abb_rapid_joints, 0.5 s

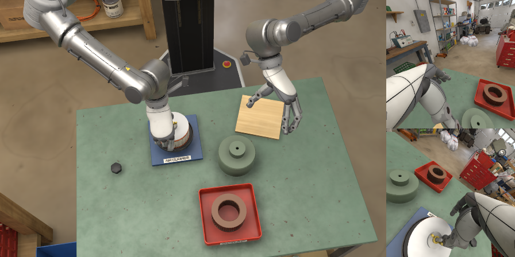R joints 101 57 -103 90 -94 56 -119, 667 -176 130, -18 1 -98, 98 -6 -18, 34, tips 13 17 134, 16 88 135, 6 47 80, -11 43 71. L joints 82 50 -57 96 -128 89 -70, 720 110 238, 31 -34 -89, -73 -68 0, 104, tips 8 15 130, 24 -113 135, 7 -118 133, -11 -118 128. Torso joints 692. Base. Camera 1233 -156 1236, -46 5 -89, 17 98 -4
T_ROB_R: MoveAbsJ [101.4,57.5,-103.2,90.4,-94.2,56.0,-119.2], vmax, fine, tool0;
T_ROB_R: g_MoveTo 34.3;
T_ROB_R: Set_thumb [13.2,17.4,133.8];
T_ROB_R: Set_index [16.1,88.4,135.3];
T_ROB_R: Set_middle [6.3,47.3,79.9];
T_ROB_R: Set_ring [-10.7,43.4,71.3];
T_ROB_L: MoveAbsJ [82.1,50.0,-56.8,95.7,-128.5,89.5,-70.3], vmax, fine, tool0;
T_ROB_L: g_MoveTo 103.7;
T_ROB_L: Set_thumb [8.2,15.0,130.5];
T_ROB_L: Set_index [24.3,-113.0,134.6];
T_ROB_L: Set_middle [6.6,-117.7,132.8];
T_ROB_L: Set_ring [-11.2,-117.9,128.4];
Set_torso [692.2];
Set_base [0.0,0.0,0.0];

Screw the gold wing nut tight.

T_ROB_R: MoveAbsJ [100.5,59.1,-101.5,96.0,-94.2,48.5,-133.5], vmax, fine, tool0;
T_ROB_R: g_MoveTo 41.3;
T_ROB_R: Set_thumb [11.9,10.0,133.8];
T_ROB_R: Set_index [16.1,88.0,135.6];
T_ROB_R: Set_middle [6.3,47.4,79.9];
T_ROB_R: Set_ring [-10.6,43.3,71.4];
T_ROB_L: Set_thumb [8.0,15.1,130.4];
T_ROB_L: Set_index [24.8,-117.8,132.0];
T_ROB_L: Set_middle [6.7,-116.9,133.0];
Set_base [0.0,0.1,0.0];
